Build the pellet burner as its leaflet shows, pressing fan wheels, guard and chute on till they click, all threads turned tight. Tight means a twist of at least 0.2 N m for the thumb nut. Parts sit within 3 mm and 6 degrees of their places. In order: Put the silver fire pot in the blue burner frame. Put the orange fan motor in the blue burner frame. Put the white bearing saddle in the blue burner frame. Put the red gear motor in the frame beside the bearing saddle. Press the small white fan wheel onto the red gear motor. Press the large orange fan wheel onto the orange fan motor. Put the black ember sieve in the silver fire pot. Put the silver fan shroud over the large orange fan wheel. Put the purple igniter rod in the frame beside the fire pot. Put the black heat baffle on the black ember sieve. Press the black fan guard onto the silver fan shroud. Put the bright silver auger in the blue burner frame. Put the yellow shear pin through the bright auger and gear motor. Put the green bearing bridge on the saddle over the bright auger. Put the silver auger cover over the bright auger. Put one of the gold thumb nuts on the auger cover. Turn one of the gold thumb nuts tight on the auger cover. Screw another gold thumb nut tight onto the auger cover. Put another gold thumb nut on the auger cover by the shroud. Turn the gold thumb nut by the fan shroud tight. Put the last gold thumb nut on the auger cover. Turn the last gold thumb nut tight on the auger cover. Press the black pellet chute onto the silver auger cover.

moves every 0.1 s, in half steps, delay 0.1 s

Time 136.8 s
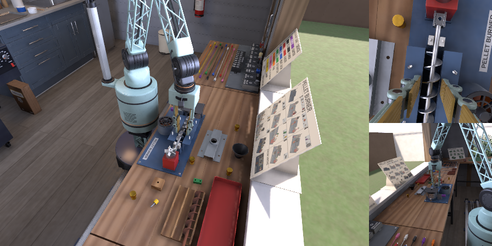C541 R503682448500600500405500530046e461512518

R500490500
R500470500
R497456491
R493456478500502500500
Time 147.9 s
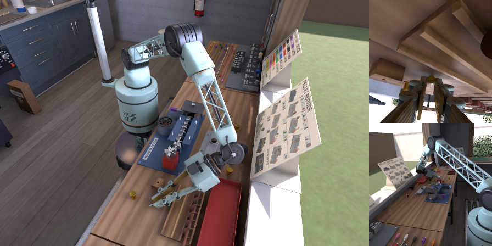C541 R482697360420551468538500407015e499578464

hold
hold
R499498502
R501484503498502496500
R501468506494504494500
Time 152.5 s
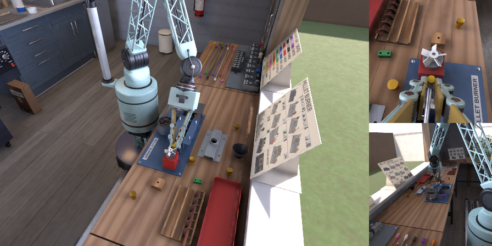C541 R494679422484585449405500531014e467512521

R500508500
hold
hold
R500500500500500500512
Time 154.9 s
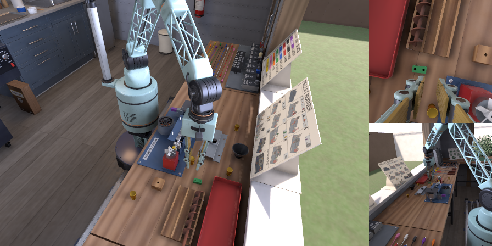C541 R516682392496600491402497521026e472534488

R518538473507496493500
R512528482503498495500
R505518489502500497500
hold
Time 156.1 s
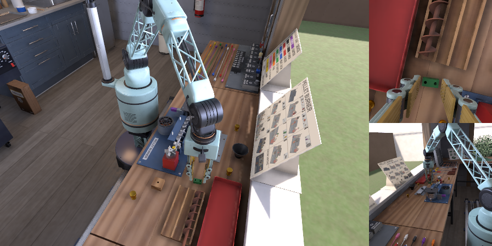C541 R520691386501600500402501518050e475545477

R500502500
R500512500
R500524500
R500530500
R500526500
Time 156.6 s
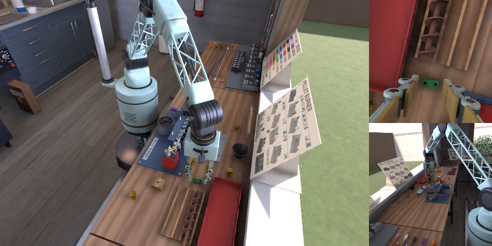C541 R520693386500600500402501518050e475546476

R501516503
hold
R500500500
hold
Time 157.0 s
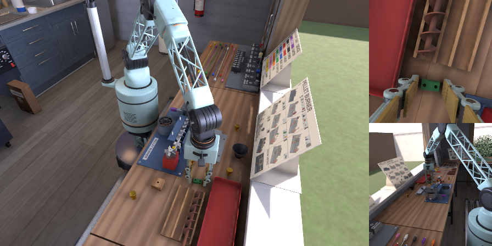C541 R520697386500600500402500518050e476548475

hold
hold
R500498500500500500460
R500500500500500500460
R500500500500500500460
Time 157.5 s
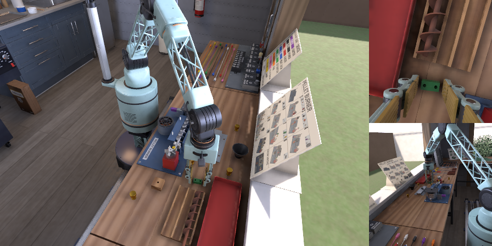C541 R520697386501600500402501518050e476548475

R500500500500500500462
hold
hold
R499494502
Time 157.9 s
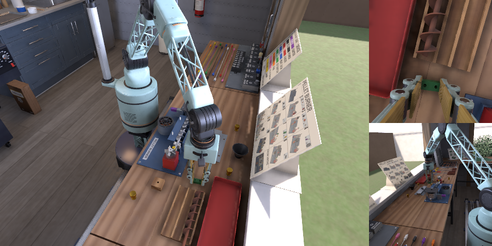C541 R520697386501600500402501518035e476548475

R497476505
R490456518
R476436539502504501500
R464424557502506501500
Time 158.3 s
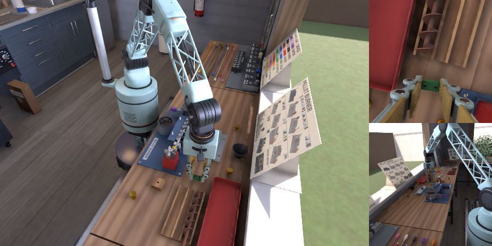C541 R519691388501600499402501518035e474544477

R457414570502506501500
R455416573503506502500
R458422569505506503500
R463436562505506503500
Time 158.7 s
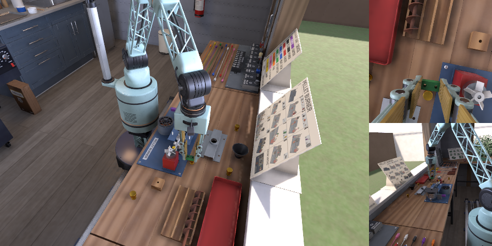C541 R510674402501600498403502523035e466528493

R464458560505506503500
R464484560
R462512564506506502500
R463532562504506501500
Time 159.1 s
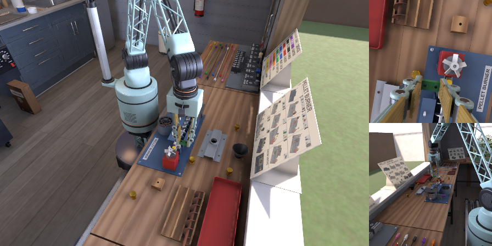C541 R503666415501600498404501527035e460518505

R466542554503504502500
R474540543502504501500
R483534525
R491526513
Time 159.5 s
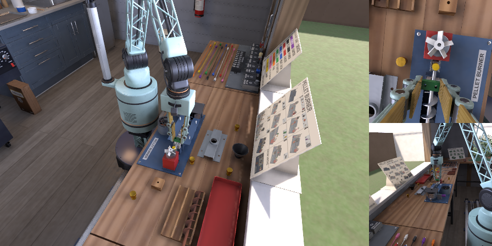C541 R497675426501600499405501530035e457515509

hold
hold
hold
hold
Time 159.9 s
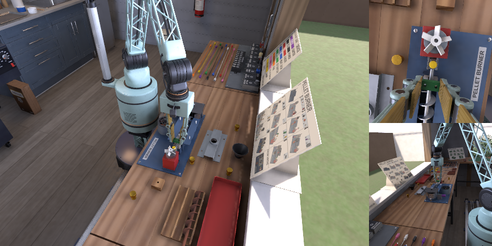C541 R496677427501600500405501530035e457516508

R500504500
R500506500
R500510500
R500512500
R500514500
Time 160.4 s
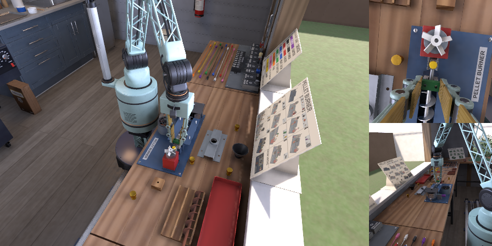C541 R496678427500600500405500530035e457516508

R500512500
R500508500
hold
hold
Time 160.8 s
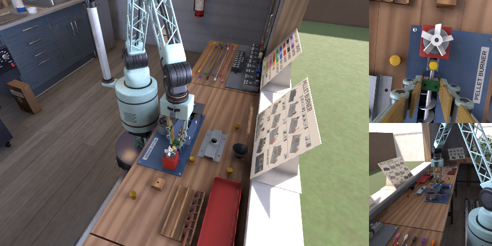C541 R496680427501600500405501530035e458517507

R500504500500500500525
hold
hold
hold
hold
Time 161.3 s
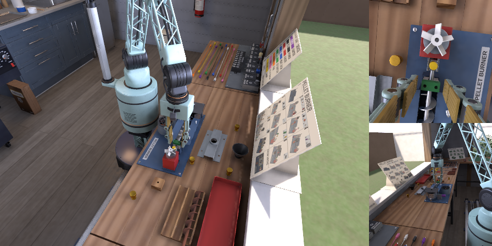C541 R496681427500600500405500530060e458517506

hold
R500490500
R502472501
R511462505
R526466508
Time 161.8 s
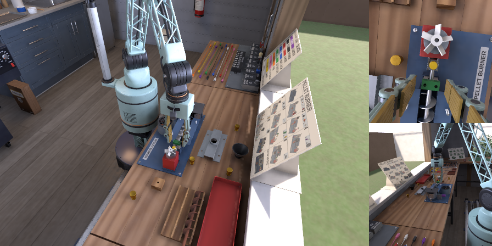C541 R496678427501600500405501530060e457516508

R550480515
R579492527502502501500
R601502532
R612508535
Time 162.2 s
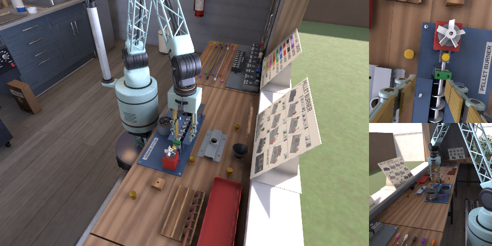C541 R506673430500600500405500531060e461515511

R609518535
R600532534499502497500
R586542529
R572540525
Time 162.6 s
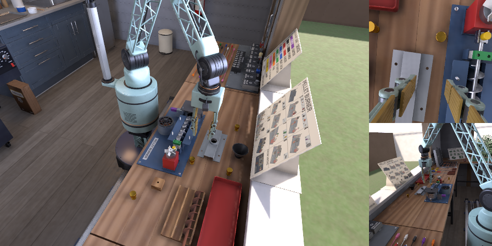C541 R528677437498600500405499532060e474520512

R555534518
R538528511
R521520505
R509510501
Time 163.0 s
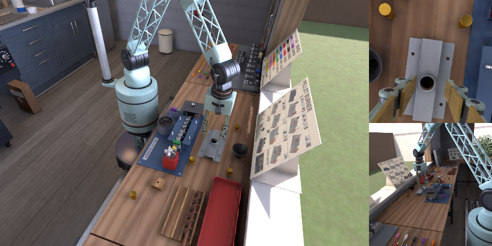C541 R541684441499600499405499532060e483524511

hold
hold
hold
R500514500
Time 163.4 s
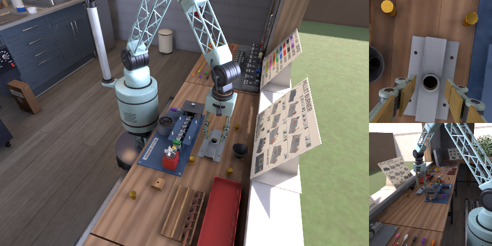C541 R542685441500600500405500532060e484525510

R500528500
R500540500
R499538502
R500534500500500500500
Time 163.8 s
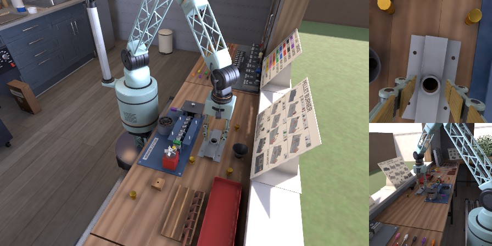C541 R542690441500600500405500532060e485526508

R500524500
R500512500
hold
hold
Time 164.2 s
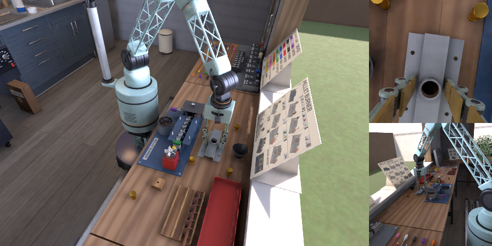C541 R542696441500600500405500532061e487529506

R500500500500500500460
R500502500500500500460
R500502500500500500460
R500500500500500500460
R500500500500500500460
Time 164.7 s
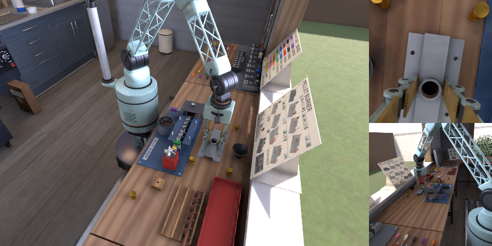C541 R542696441500600500405500532046e487529506

R500500500500500500490
R500496500500500500490
R497480501500500500490
R492458502
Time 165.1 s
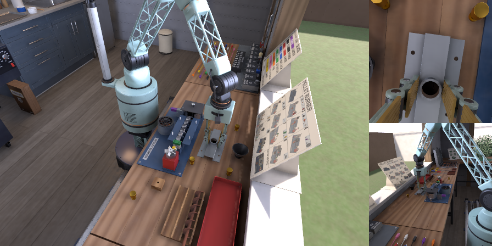C541 R542696441500600500405500532045e487529506

R481428507
R471408511
R465404513
R463414511
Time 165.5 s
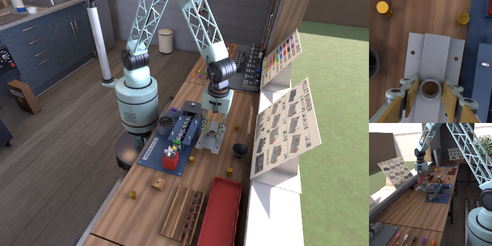C541 R537680443501600499405501532045e480522512

R459436514503498502500
R451452515
R432472522501498503500
R413482528501498503500
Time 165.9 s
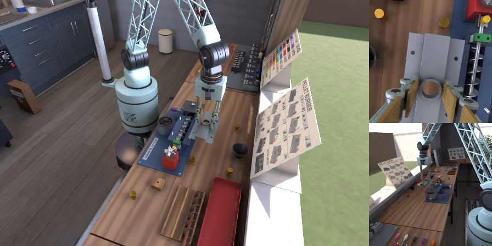C541 R528668446501600500405501531045e470514521

R409486530
R418488529502498501500
R434496523
R450508517501498506500
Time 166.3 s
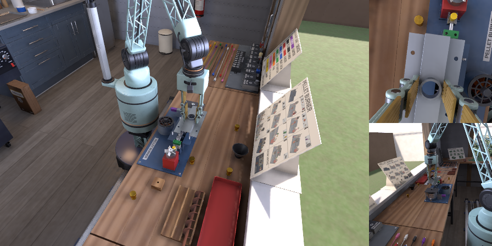C541 R510666452502600499405502530045e459507529

R470526509
R485542504
R494544501
R499534502
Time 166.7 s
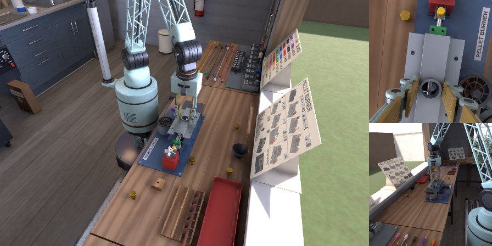C541 R505672454500600500404500529045e457507528

R500516500
hold
hold
hold
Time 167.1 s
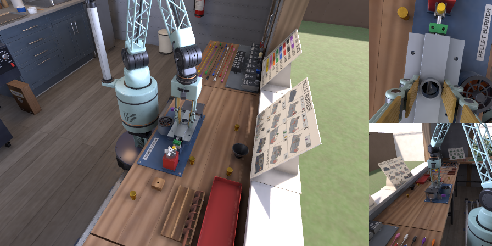C541 R504676454500600500404500529045e459508525

R502502501
R502504501
R502508501
R499510502
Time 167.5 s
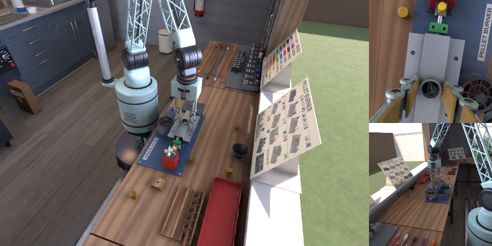C541 R505676454500600500404500529045e459509525

R500512500
R500512500
R500512500
R499512502
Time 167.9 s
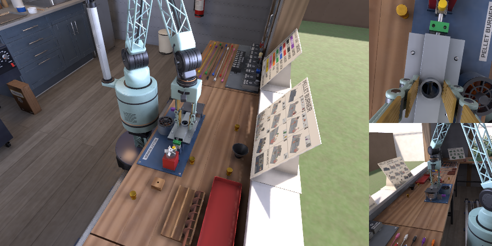C541 R505679454500600500404500529045e460510524

R500508500
R500502500
hold
hold
R500502500500500500512
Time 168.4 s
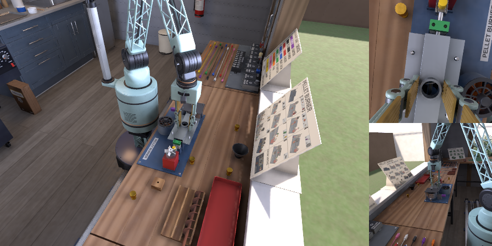C541 R505681454500600500404500529045e461510523

hold
hold
hold
R500488500
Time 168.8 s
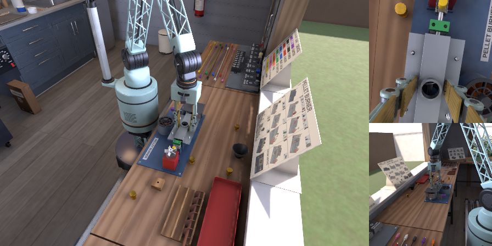C541 R505681454500600500404500529058e461510522

R500468500
R498452499500498500500
R496448492500496500500
R489458478500490500500
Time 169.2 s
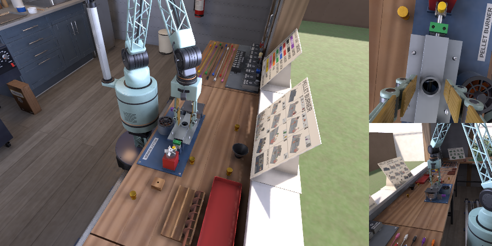C541 R505675454500600499404500529058e459508526

R478472458502480501500
R464486435502468501500
R453490413502458501500
R444490397500450500500
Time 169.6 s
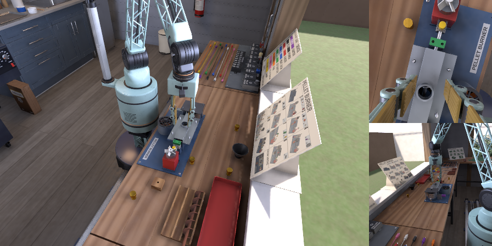C541 R500668446500600500401500515058e455508525

R439488386497444501500
R434488383497442501500
R435488381496442502500
R439492384496444502500
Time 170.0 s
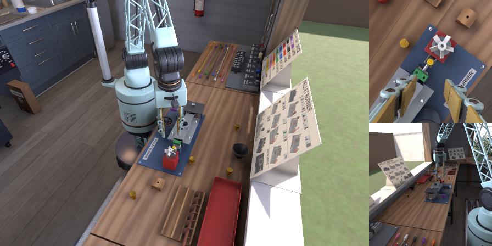C541 R487666424501600501403502476058e450513512

R441496388496446502500
R442512393496448502500
R448528402496452502500
R450544403494454501500
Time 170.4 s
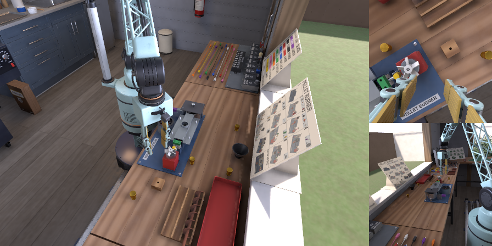C541 R474665401501600502420502440058e446520497

R448556402494452501500
R447558404494452501500
R454554411494458501500
R459546424493464503500
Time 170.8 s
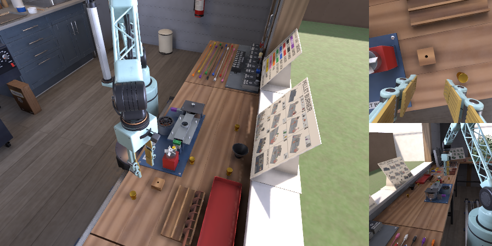C541 R463675381501600503446503416058e442533479

R467540439492470502500
R477532455493478500500
R485526468494486501500
R492518480496492502500
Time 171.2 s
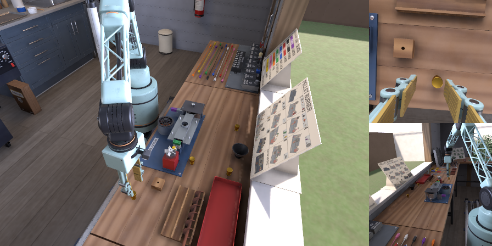C541 R456684368501600502466502406058e439542469

hold
hold
hold
hold
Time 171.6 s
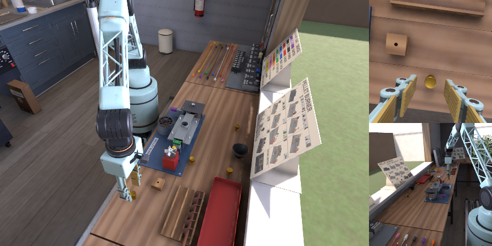C541 R455686365500600501470501405058e439544467

R500516500498500499482
R500528500
R500534500500500500500
R500526500
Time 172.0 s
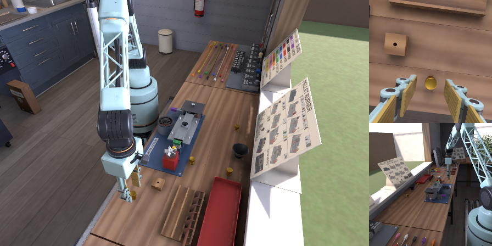C541 R455689365500600500470500405057e439545466

R500514500
hold
hold
hold
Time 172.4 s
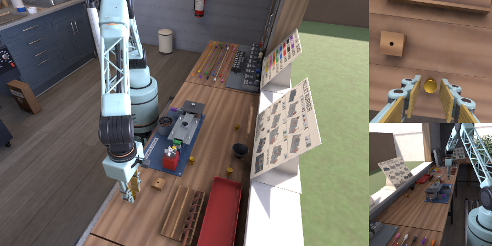C541 R455692365500600500470500405040e440546465

hold
hold
R500500500500500500461
hold
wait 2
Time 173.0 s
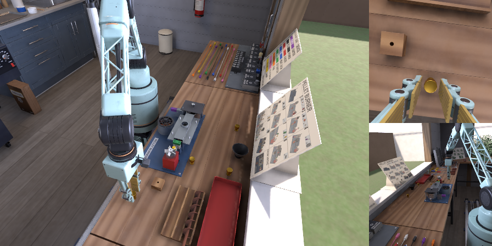C541 R455692365500600500470500405031e440546465

hold
hold
R501492503500498500500
R504476508500494500500
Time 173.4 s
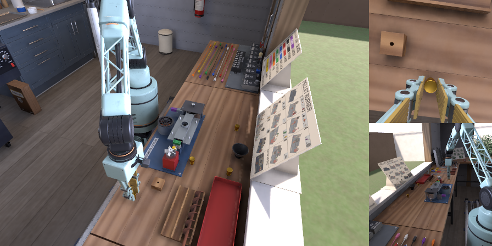C541 R455692365500600500470500405024e440546465

R510464521500486500500
R517460538500474500500
R526460561500460500500
R534452581502448501500
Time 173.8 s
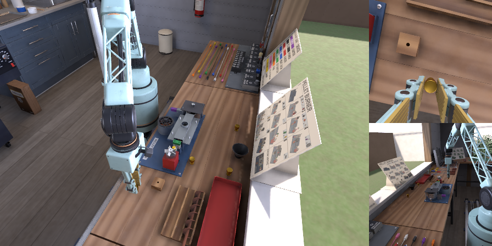C541 R457685371500600499484499401024e440541470

R540446597502438501500
R543442604503432502500
R545442605504430501500
R545444601506432502500
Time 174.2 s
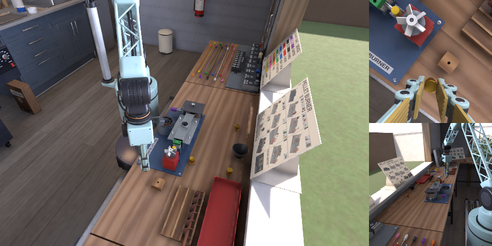C541 R466674391500600497529497404024e443527487

R543454594507436500500
R538466586507442500500
R537484588506440499500
R543498597504434501500
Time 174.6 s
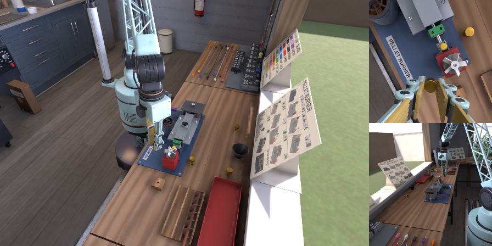C541 R475666410500600498568499427024e446516504

R545506601503434499500
R543506597503436499500
R535504587504442501500
R530504573504452501500
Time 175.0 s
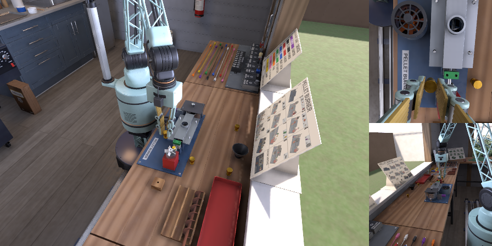C541 R484667430500600498594500467024e448510517

R526508558506460499500
R520512545504470498500
R514520529504480498500
R506524516503490499500
